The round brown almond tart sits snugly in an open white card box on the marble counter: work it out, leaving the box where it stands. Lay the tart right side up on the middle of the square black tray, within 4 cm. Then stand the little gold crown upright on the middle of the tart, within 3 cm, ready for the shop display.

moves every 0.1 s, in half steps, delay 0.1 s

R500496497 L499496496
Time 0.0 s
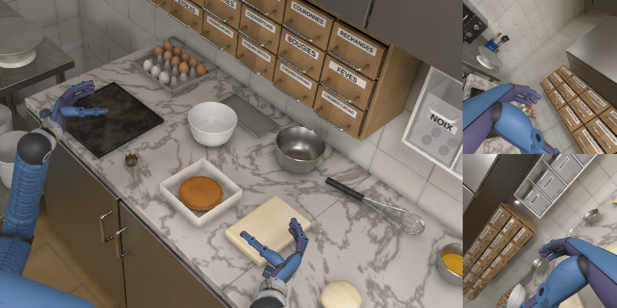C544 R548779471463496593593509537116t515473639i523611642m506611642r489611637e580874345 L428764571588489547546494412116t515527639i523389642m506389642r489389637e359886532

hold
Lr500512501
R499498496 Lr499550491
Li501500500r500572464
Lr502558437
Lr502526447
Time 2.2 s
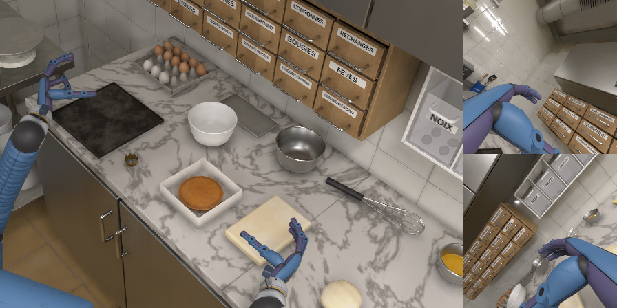C544 R548779471463497593593509537116t515473639i523611642m506611642r489611637e580874344 L414754584579490560559538429116t515527639i524389642m506389642r492469571e336880529

L471452518541480534500e428462485
L477450516544478537500e428458485
L483446511546478540500e431450485
L492446506548480546500e433444486
L503446500551480549500e437438488
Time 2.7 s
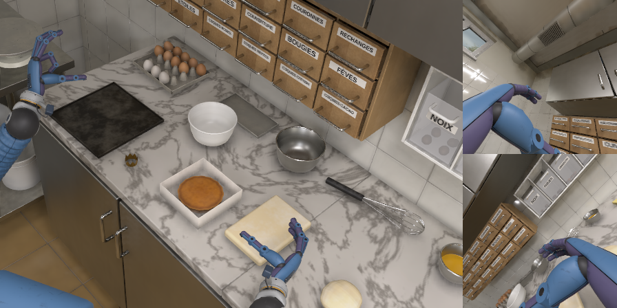C544 R548779471463497593593509537116t515473639i523611642m506611642r489611637e580874344 L407742590569490571548580464116t515527639i524389642m506389642r492469571e316868526

L512448496552480551500e440430488
L524452492554480554500e446424489
L536454487556482556500e453418491
L549462485555486558500e459412493
L558470483557488560500e469410496
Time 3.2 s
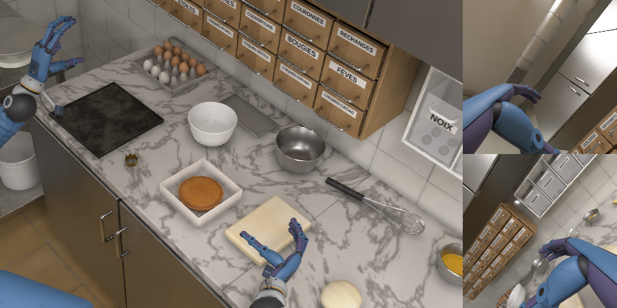C544 R548779471463497593593509537116t515473639i523611642m506611642r489611637e580874344 L413729589561485578502599517116t515527639i524389642m506389642r492469571e299847523

L567480481558490562500e479408499
L574490478559492563500e483400498
L581500478558496562500e491402502
L584512478556498563500
L582520479555502561500
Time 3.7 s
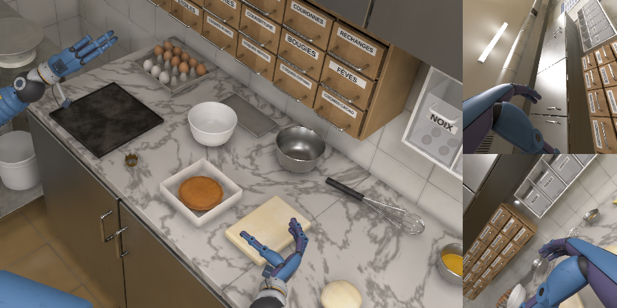C544 R548779471463497593593509537116t515473639i523611642m506611642r489611637e580874344 L434727585565480573450561562116t515527639i524389642m506389642r492469571e293820522

L584530481552506561500e519408508
L581536480551508559500e529412511
L584550481551512559500e538410513
L578550480547514557500e543412513
L569552485542516554500e547424514
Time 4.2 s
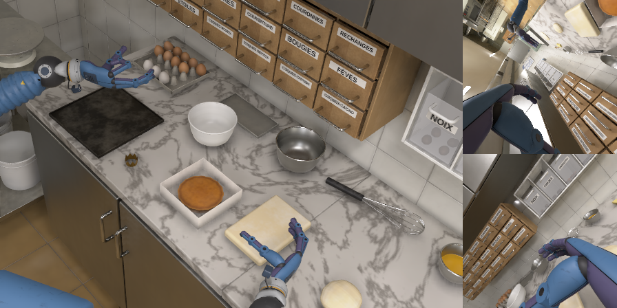C544 R548779471463497593593509537116t515473639i523611642m506611642r489611637e580874344 L457739580580486559440492579116t515527639i524389642m506389642r492469571e299795524

L563554487539516551500e553432517
L556556487537518547500e554434514
L549552488531518544500e554442514
L544550489526518540500e555450516
L538548491525518539500e554456514
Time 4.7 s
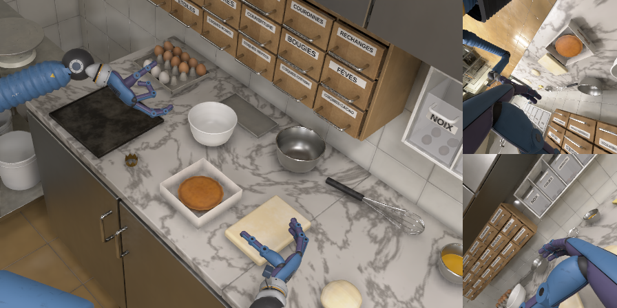C544 R548779471463497593593509537116t515473639i523611642m506611642r489611637e580874344 L474756576590506543468442575116t515527639i524389642m506389642r492469571e312777528

L533542490523516536500e553462512
L528538491519516531500e546468510
L524532492515514526500e543472510
L518526494513512520500e537478509
L514522495511510517500e535484509
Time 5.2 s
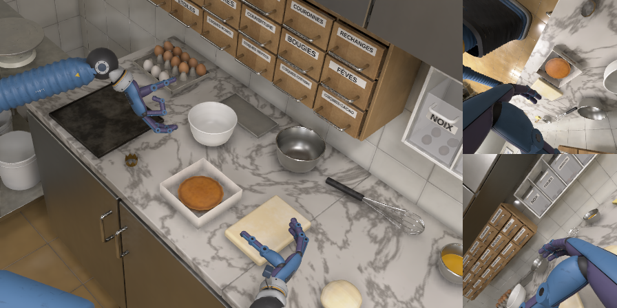C544 R548779471463497593593509537116t515473639i523611642m506611642r489611637e580874344 L482769574591525532498424565116t515527639i524389642m506389642r492469571e324768531

L511516494507508515500e529488508
L508510494506504511500e522492506
L504500495504502505500
L499498496
hold
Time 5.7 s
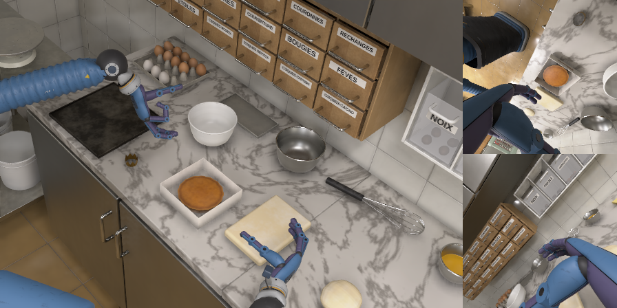C544 R548779471463497593593509537116t515473639i523611642m506611642r489611637e580875345 L484773574590532529509421561116t515527639i524389642m506389642r492469571e329765532

L500496497
hold
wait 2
L499494496
L499492493
L499492493
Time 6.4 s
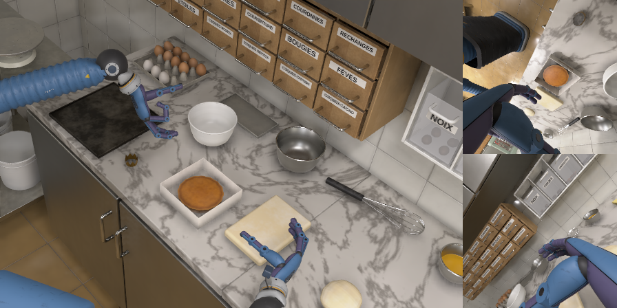C544 R548779471463497593593509537116t515473639i523611642m506611642r489611637e580874345 L484773574590532529509421561116t515527639i524389642m506389642r492469571e329765532

hold
hold
hold
Re506488485
Re519464460
Re526446445
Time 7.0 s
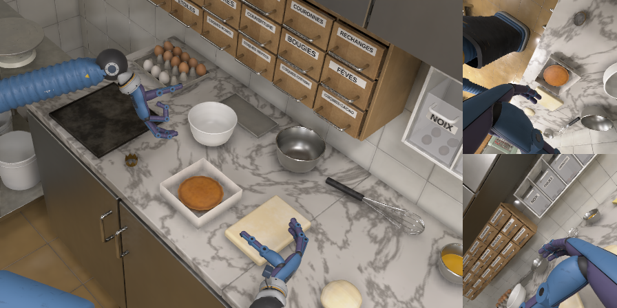C544 R548779471463497593593509537116t515473639i523611642m506611642r489611637e581873343 L484773573590532529509421561116t515527639i524389642m506389642r492469571e329765532

Re526442445
Re522440447
R500498497e520440451
Re517438454
Re514444456
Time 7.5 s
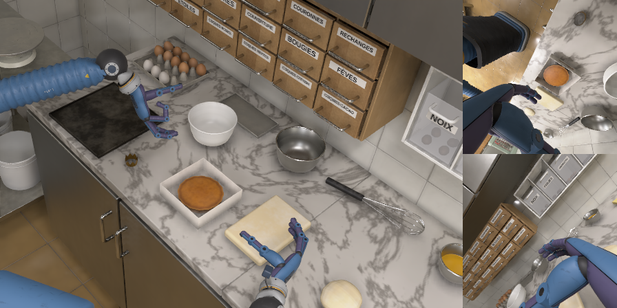C544 R548779471464496593593509537116t515473639i523611642m506611642r489612637e587857329 L484772573590532529509421561116t515527639i524389642m506389642r492469571e329765532

Re510462470
hold
hold
R500496497
hold
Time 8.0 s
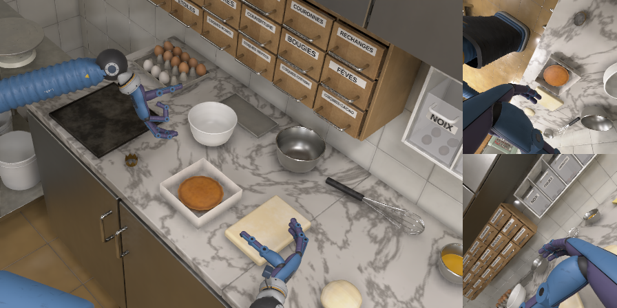C544 R548779471463496593593509537116t515473639i523611642m506611642r489612637e589848323 L484773573590532529509421561116t515527639i524389642m506389642r492469571e329765532

hold
R498500507498498497500 L499500496501504504500t500496501i500504500m500504500
R497506525493494491500 L499508496503508510500t500493502i500507500m500507500
R497512548488492484500 L502518499505512516500t500491502i500510500m500510500
R495518565484490479500 L503524498506516524500t500490502i500510500m500510500
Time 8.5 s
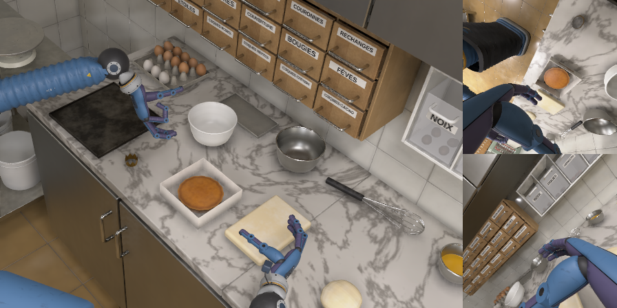C544 R548780475461502592592506539116t515473639i523611642m506611642r489612637e590847325 L483774573589537526515421559112t515522640i524395642m506395642r492469571e330764532

R494520573482488473500 L505528496506518528500t500491503i500505500m500505500
R493522576479486473500 L506530495509520528500i500505500m500505500
R492522577480486475500 L506530495509520528500t500495502i500501500m500501500
R490522579480488475500 L505530496506520528500t500490502i499504500m500504500r500500497
R491522580479488473500 L506532498506520528500t500501500i500502500r500500499e559482507
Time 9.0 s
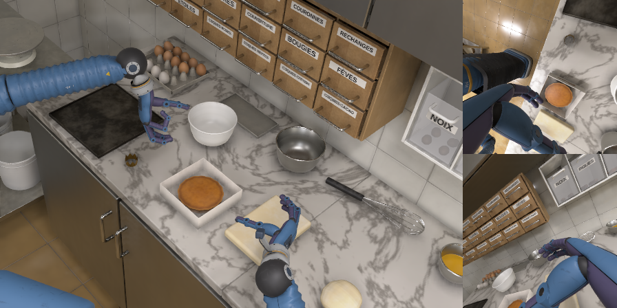C544 R545789496453528584586493550116t515473639i523611642m506611642r489612637e592839340 L484785572581557513545425548091t515510644i524404642m506404642r492469571e341757532

R491522580479488473500 L506530498509520528500t500497501i500503500e561482506
R491522580479488473500 L509530495509520528500t500505499i500501500e561480503
R490522579481486472500 L508530494508520529500r500500501
R490522579481486472500 L506530495508520529500
R488522580480488475500 L508532494508518527500
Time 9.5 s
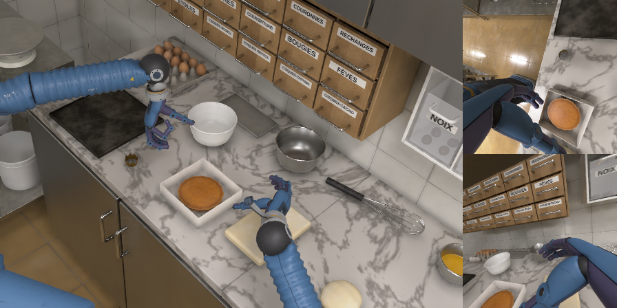C544 R543797519454555570576483563116t515473639i523611642m506611642r489612637e590827360 L485795572565576503572438532090t515511644i523407642m506406642r492469570e355752533

R490522581480488475500 L509532495508518527500
R488522583481488472500 L506532495508520529500
R488522580481488472500 L508532494509520528500
R488522580482488473500 L509534493509520528500
R487524581482488473500 L514542489509520528500e571500503
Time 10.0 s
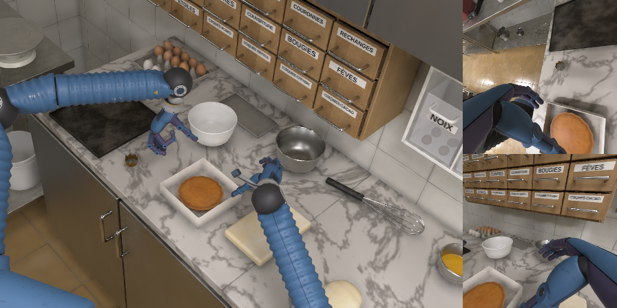C544 R540806541462577552562479576116t515473639i523611642m506611642r489612637e584815383 L486806571543590499590457513090t515511644i523407642m506406642r492469571e369747532

R487526584481488472500 L525554483508518527500
R486534587480490475500 L533566477506516521500
R486544587484492479500 L541568468504510515500
R488552580489494483500 L538562468503504508500
R490556571494496489500 L534546471502502503500
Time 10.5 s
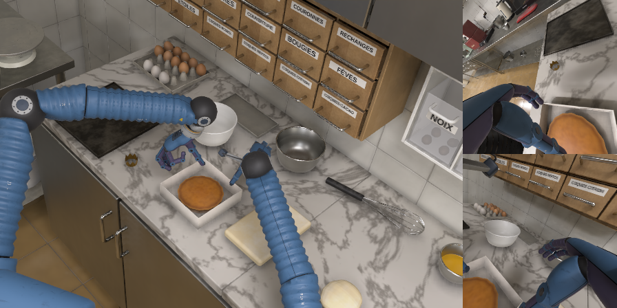C544 R538818564476591534549481585116t515473639i523611642m506611642r489612637e570806407 L494824566524597499597476498090t515511644i523407642m506406642r492469571e387746531

R491554557498498494500 L520524480e529518508
R493544541
R496528521
hold
hold
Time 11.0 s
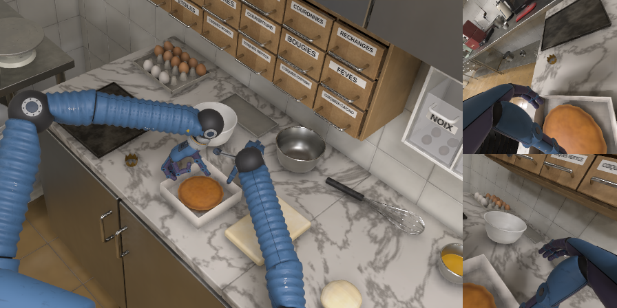C544 R536830576479593531547482587116t515473639i523611642m506611642r489612637e560810419 L497829563524597500597476497090t515511644i523407642m506406642r492469571e392748532

R500496497
L500498497
hold
R500494497
R499490496 L500496497
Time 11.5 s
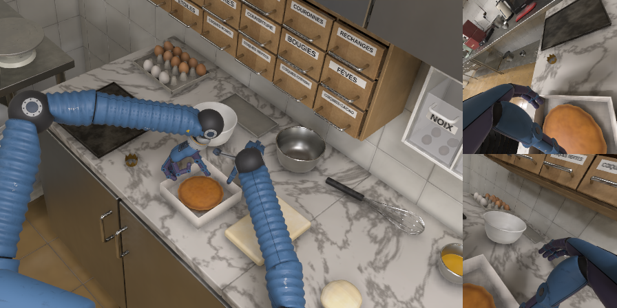C544 R536830576479593531547481586116t515473639i523611642m506611642r489612637e560810419 L497829563524597499597476497090t515511644i523407642m506406642r492469571e392748532

hold
L500496497
hold
hold
R500514497 L502516499
R502534499 L503538500500500503500
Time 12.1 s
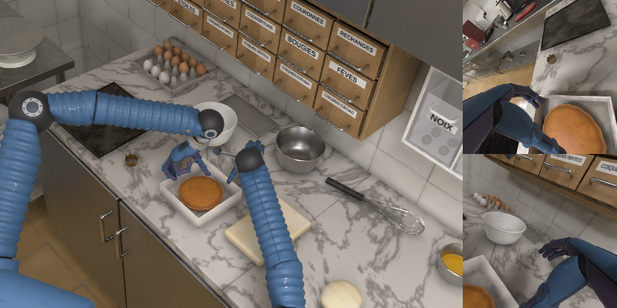C544 R536830576479593531547481586116t515473639i523611642m506611642r489612637e560810419 L497830563524597500597476497090t515511644i523407642m506406642r492469571e392748532

R506552501 L501554502
R506556501502500499500 L503556500500500503500e520546525
R502552499 L502548499e512558531
R499542498 L500538497501500502500e511548524
R499534496 L502528496500500500500
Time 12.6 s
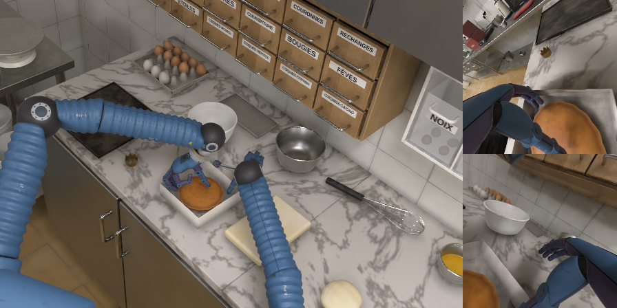C544 R537844577480593532547481586116t515473639i523611642m506611642r489612637e561816419 L498844564521598499598479497090t515511644i523407642m506406642r492469571e395756536

R501524494500500503500 L506518495500500497500
R499516496500498510500 L508508494501500494500
R499508498501498517500 L509502495499500493500
R500500500501498512500 L512498496499500493500
L516496495501500494500t499500499m501501500
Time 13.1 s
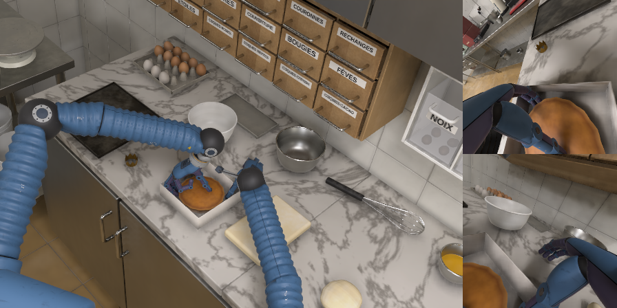C544 R537850577472591532547484587116t515473639i523611642m506611642r489612637e562822418 L500849564525597499597475497090t515512644i523407642m506406642r492469571e395760538

R499496496 L518494494501500494500
R499494496501500502500 L518492494499500493500
R495492496502500503500 L511486494499500486500m500503500
R488484497503500508500t504498500 L502476496500500477500m500505500
R482466496507502509500 L490456497500500470500m500507500
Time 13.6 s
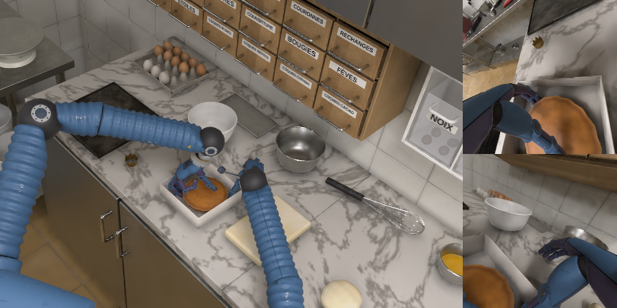C544 R537850577470590532546484587116t510475639i523611642m506611642r489612637e562823418 L504847563533594499594467497094t514511643i524403642m507402642r492469571e394760539

R481448495511502511500t508496499 L483438498500500464500i500506500m500508500e417512511
R478434492515502513500t510496499 L478424497501500462500t500501500m500509500e403516509
R474430492517502512500t511495499 L470424498498500461500i500508500m499511500e400516504
R462434494516504511500t512494498 L459426496498500461500i500508501e390516499
R446442496513504510500t513494498 L445436497499500460500i500508501m499512500e378528496
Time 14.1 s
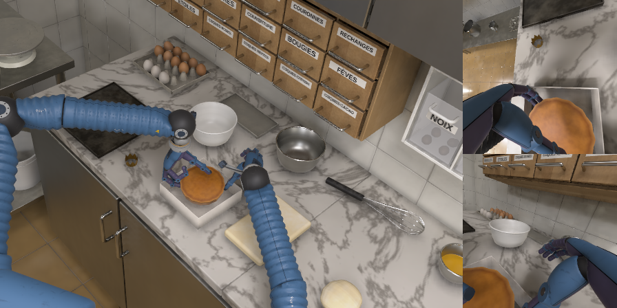C544 R532835576462582542548478585116t509475639i523611642m506611642r489612637e565823414 L498830564561579498579439498094t514512644i524404641m507402642r492469571e369761540

R429456497511504511500t514494498 L426454499498500458500m499512500e364554497
R416474499510504510500t515495499 L414472501498502458500i499508501m499513500e357580495
R409490500508504507500t516495499 L412488500499502460500m499513500e357598489
R413504499505504506500 L416502497499500460500m500514500
R432512500t516497499 L435512495498500461500
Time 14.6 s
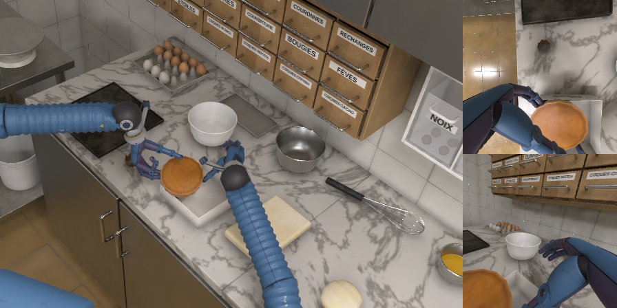C544 R515828576458576549549473583116t512472638i523611642m506611642r489612637e564823415 L477822564584554498554416498091t514511644i523408643m506404642r492469571e331776537

R450522498t516497499 L456522496499500466500i500504500
R468526497 L476524496498502471500m499512500
R480524498 L486522495499502476500t500499499i500501500m500506500
R502512499 L482514496500500480500t501494498i500499500m500500501
R522498498 L469506496499500483500t501491499i500498500m500498501
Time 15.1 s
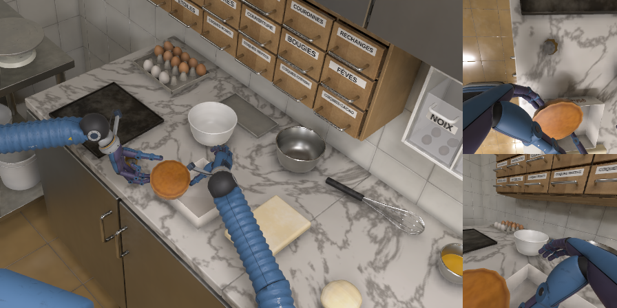C544 R508835576457575550549473583116t518472639i523611642m506611642r489612637e562828417 L466827565594533497533406499087t514512643i523411643m506408641r492469571e309798532

R540480497t506499499 L455504497499500483500t500489500
R555466496t498501500 L449506496499500483500t500491501
R566450494t490503501 L458510497501500484500t500491501
R572444495t489503502 L472512499500500487500t500491501
R548462496t492502501 L486506498t500495501
